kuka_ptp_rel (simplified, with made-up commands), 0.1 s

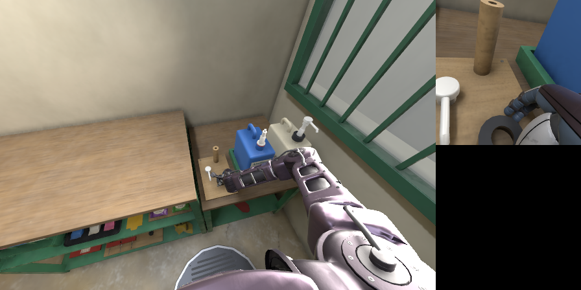R joints 59 35 -115 91 11 -56 150, 483 -134 34, 16 35 -92, 76 -64 -11, 66, tips 13 0 104, 20 79 105, 5 79 105, -8 34 55, -18 33 50. Torso joints 636. Base. Head -14 49. Camera 127 -21 735, 64 -16 -75, -25 -97 0

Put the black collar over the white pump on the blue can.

GRIP(66.8)
